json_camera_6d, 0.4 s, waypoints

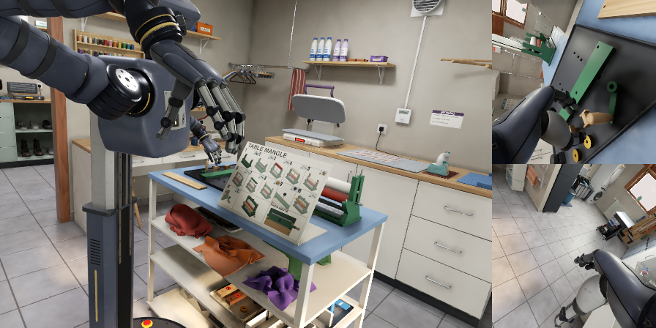R -72 -39 468, -10 97 24, 96 16 -24, 96, tips 15 -12 123, 21 106 124, 4 106 125, -13 107 122, -28 104 102. L -178 -14 1772, 24 83 50, -64 -25 72, 40, tips 15 -19 125, 23 -74 125, 6 -74 126, -10 -40 66, -21 -39 59. Base. Camera 499, 10 -97 -24
{"right": {"position": [-0.072, -0.039, 0.468], "rotation": [0.269, -0.209, 0.940, 0.958, 0.158, -0.239], "gripper": 0.096, "thumb": [0.015, -0.012, 0.123], "index": [0.021, 0.106, 0.124], "middle": [0.004, 0.106, 0.125], "ring": [-0.013, 0.107, 0.122], "little": [-0.028, 0.104, 0.102]}, "left": {"position": [-0.178, -0.014, 1.772], "rotation": [-0.724, 0.501, -0.474, -0.645, -0.249, 0.723], "gripper": 0.040, "thumb": [0.015, -0.019, 0.125], "index": [0.023, -0.074, 0.125], "middle": [0.006, -0.074, 0.126], "ring": [-0.010, -0.040, 0.066], "little": [-0.021, -0.039, 0.059]}, "base": [0.000, 0.000, 0.000]}

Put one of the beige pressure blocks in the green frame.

{"right": {"position": [-0.072, -0.039, 0.467], "rotation": [0.269, -0.209, 0.940, 0.958, 0.158, -0.239], "gripper": 0.096, "thumb": [0.015, -0.012, 0.123], "index": [0.021, 0.106, 0.124], "middle": [0.004, 0.106, 0.125], "ring": [-0.013, 0.107, 0.122], "little": [-0.028, 0.104, 0.102]}, "left": {"position": [-0.177, 0.006, 1.777], "rotation": [-0.733, 0.497, -0.464, -0.633, -0.252, 0.732], "gripper": 0.040, "thumb": [0.015, -0.019, 0.125], "index": [0.023, -0.074, 0.126], "middle": [0.006, -0.074, 0.126], "ring": [-0.010, -0.040, 0.067], "little": [-0.021, -0.039, 0.059]}, "base": [0.000, 0.000, 0.000]}
